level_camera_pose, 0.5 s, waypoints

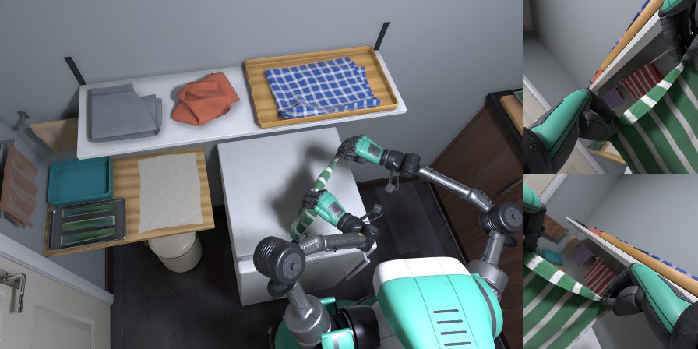R 309 1043 639, -60 73 32, -67 -68 30, 0, tips 15 37 125, 21 51 126, 4 48 126, -13 47 122, -28 49 110. L 201 1065 484, -50 73 46, 52 68 -52, 0, tips 15 -35 126, 22 -49 125, 5 -49 125, -13 -47 121, -27 -49 109. Base. Camera 1360, 4 88 47, 100 -4 0
R577761410440573532433432530000t500500500i500500500m500500500r500500500l500500500 L550766371450573546552568448000t500500500i500500500m500500500r500500500l500500500 B500500500

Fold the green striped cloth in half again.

R572767414437570534436429529000t501513495i499493497m500496498r500499500l500501500 L545773375447570548549571450000t501484495i499508497m500503499l500499500
